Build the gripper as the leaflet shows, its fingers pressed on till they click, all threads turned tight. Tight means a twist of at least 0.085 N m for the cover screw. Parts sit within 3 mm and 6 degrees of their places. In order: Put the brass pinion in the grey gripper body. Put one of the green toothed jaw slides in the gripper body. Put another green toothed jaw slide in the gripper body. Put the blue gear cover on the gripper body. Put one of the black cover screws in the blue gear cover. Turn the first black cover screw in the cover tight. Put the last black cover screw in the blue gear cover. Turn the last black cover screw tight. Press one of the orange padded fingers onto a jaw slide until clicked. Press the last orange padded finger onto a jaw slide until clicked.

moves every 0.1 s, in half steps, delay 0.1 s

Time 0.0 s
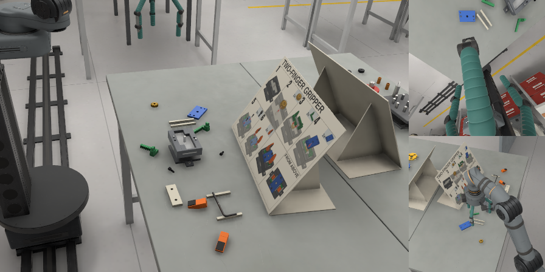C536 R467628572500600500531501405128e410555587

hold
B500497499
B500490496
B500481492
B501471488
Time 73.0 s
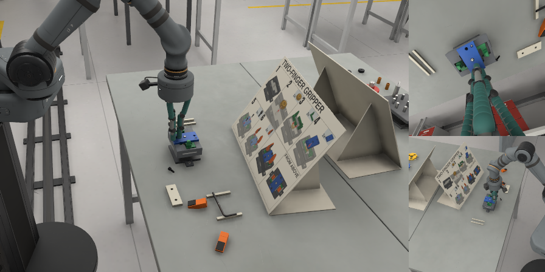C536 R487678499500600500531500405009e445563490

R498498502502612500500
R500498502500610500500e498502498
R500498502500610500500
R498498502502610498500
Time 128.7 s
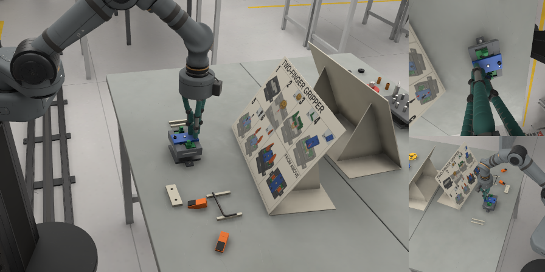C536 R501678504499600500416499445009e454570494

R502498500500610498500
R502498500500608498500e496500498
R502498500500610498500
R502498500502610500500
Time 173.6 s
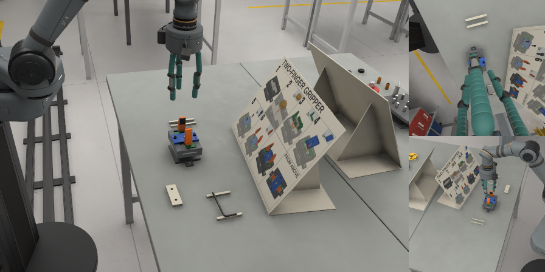C536 R491647511498600503567499575060e437557492

hold
hold
hold
hold
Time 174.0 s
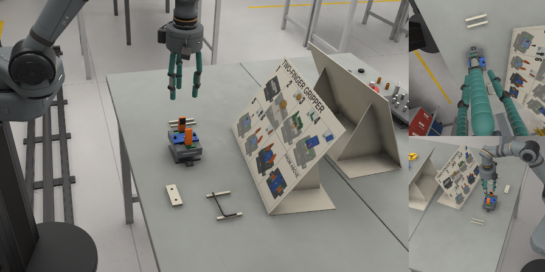C536 R491647511498600503567499575060e437557493

hold
hold
hold
hold
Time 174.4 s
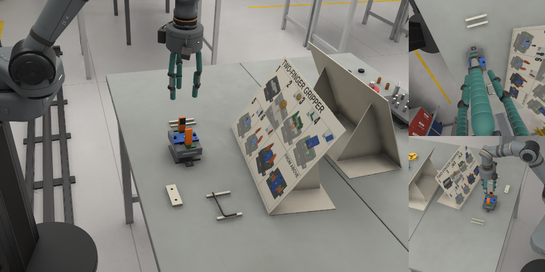C536 R491647511498600503567499575060e438557493

done
